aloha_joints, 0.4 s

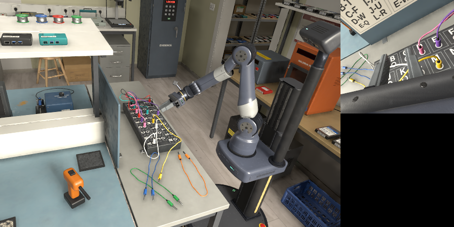R joints 56 24 111 -90 -48 66, 448 -275 186, 88 3 -47, -7 -98 -20, 30. Torso joints 471. Base. Camera 997 852 924, -40 -75 -52, -91 41 12
[0.975, 0.427, 1.929, -1.570, -0.845, 1.151, 0.27, 0.471, 0.000, 0.000, 0.000]

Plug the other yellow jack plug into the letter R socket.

[0.750, 0.311, 2.096, -1.141, -0.577, 1.148, 0.27, 0.471, 0.000, 0.000, 0.000]
